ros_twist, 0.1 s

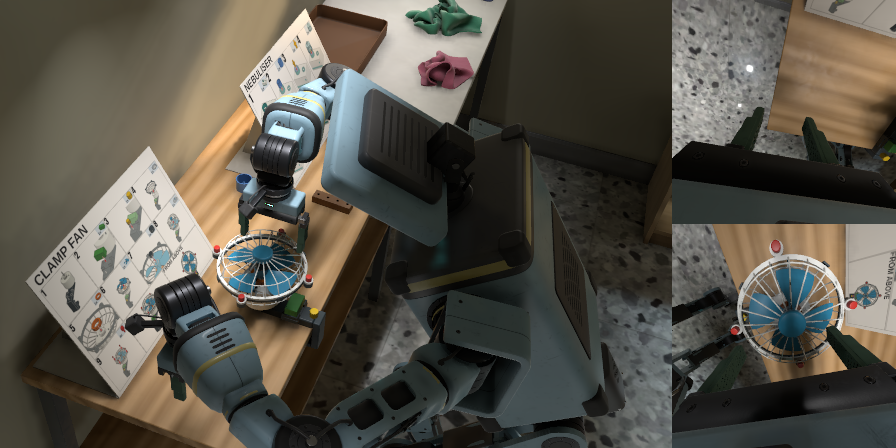R 460 -22 200, 1 0 -100, 99 -17 1, 110. L 530 311 152, 1 0 -100, -17 -99 0, 53. Base. Camera 229 1087 1303, 7 -73 -68, -98 -17 8

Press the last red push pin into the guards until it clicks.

right_twist: {linear: {x: -0.067, y: -0.202, z: 0.048}, angular: {x: 0.00, y: 0.00, z: 0.00}}
right_gripper: {position: 0.110}
left_twist: {linear: {x: 0.000, y: 0.000, z: 0.000}, angular: {x: 0.00, y: 0.00, z: 0.00}}
left_gripper: {position: 0.053}
cmd_vel: {linear: {x: 0.000, y: 0.000}, angular: {z: 0.00}}
